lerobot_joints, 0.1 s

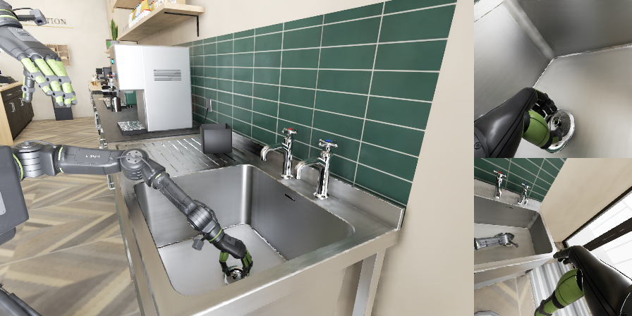R joints 153 0 -90 63 -66 102 -114, 355 72 608, 0 0 -100, 100 0 0, 96, tips 15 -12 123, 21 106 124, 4 106 125, -13 107 122, -28 104 102. L joints 86 30 -125 49 78 -25 51, 699 323 30, 8 1 -100, -98 -15 -8, 34, tips 16 -23 124, 21 -72 125, 4 -73 125, -12 -73 122, -27 -75 109. Torso joints 245. Camera 901 -369 677, -27 91 -32, 96 29 1
{"right_j1.pos": 153.5, "right_j2.pos": -0.2, "right_j3.pos": -89.9, "right_j4.pos": 63.2, "right_j5.pos": -66.1, "right_j6.pos": 101.6, "right_j7.pos": -114.0, "right_grip.pos": 100, "right_thumb_x.pos": 14.9, "right_thumb_y.pos": -12.0, "right_thumb_z.pos": 123.1, "right_index_x.pos": 21.1, "right_index_y.pos": 105.6, "right_index_z.pos": 124.2, "right_middle_x.pos": 3.9, "right_middle_y.pos": 106.3, "right_middle_z.pos": 125.3, "right_ring_x.pos": -12.6, "right_ring_y.pos": 106.7, "right_ring_z.pos": 121.6, "right_little_x.pos": -28.2, "right_little_y.pos": 104.3, "right_little_z.pos": 102.2, "left_j1.pos": 86.2, "left_j2.pos": 29.9, "left_j3.pos": -125.5, "left_j4.pos": 49.1, "left_j5.pos": 77.6, "left_j6.pos": -25.3, "left_j7.pos": 51.2, "left_grip.pos": 35, "left_thumb_x.pos": 15.5, "left_thumb_y.pos": -23.4, "left_thumb_z.pos": 123.8, "left_index_x.pos": 21.0, "left_index_y.pos": -71.9, "left_index_z.pos": 125.1, "left_middle_x.pos": 4.0, "left_middle_y.pos": -73.0, "left_middle_z.pos": 125.1, "left_ring_x.pos": -12.3, "left_ring_y.pos": -73.1, "left_ring_z.pos": 121.7, "left_little_x.pos": -27.4, "left_little_y.pos": -75.4, "left_little_z.pos": 109.1, "t1.pos": 245.5}

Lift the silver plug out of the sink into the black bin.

{"right_j1.pos": 153.4, "right_j2.pos": -0.1, "right_j3.pos": -89.9, "right_j4.pos": 63.5, "right_j5.pos": -66.1, "right_j6.pos": 101.5, "right_j7.pos": -113.9, "right_grip.pos": 100, "right_thumb_x.pos": 14.9, "right_thumb_y.pos": -12.0, "right_thumb_z.pos": 123.1, "right_index_x.pos": 21.1, "right_index_y.pos": 105.6, "right_index_z.pos": 124.3, "right_middle_x.pos": 3.9, "right_middle_y.pos": 106.3, "right_middle_z.pos": 125.3, "right_ring_x.pos": -12.6, "right_ring_y.pos": 106.7, "right_ring_z.pos": 121.6, "right_little_x.pos": -28.2, "right_little_y.pos": 104.3, "right_little_z.pos": 102.2, "left_j1.pos": 84.5, "left_j2.pos": 29.9, "left_j3.pos": -123.3, "left_j4.pos": 48.2, "left_j5.pos": 76.0, "left_j6.pos": -25.5, "left_j7.pos": 51.0, "left_grip.pos": 37, "left_thumb_x.pos": 14.6, "left_thumb_y.pos": -21.5, "left_thumb_z.pos": 124.2, "left_index_x.pos": 21.0, "left_index_y.pos": -73.0, "left_index_z.pos": 124.9, "left_middle_x.pos": 4.0, "left_middle_y.pos": -73.4, "left_middle_z.pos": 125.4, "left_ring_x.pos": -12.3, "left_ring_y.pos": -73.3, "left_ring_z.pos": 121.7, "left_little_x.pos": -27.3, "left_little_y.pos": -75.2, "left_little_z.pos": 109.1, "t1.pos": 246.2}
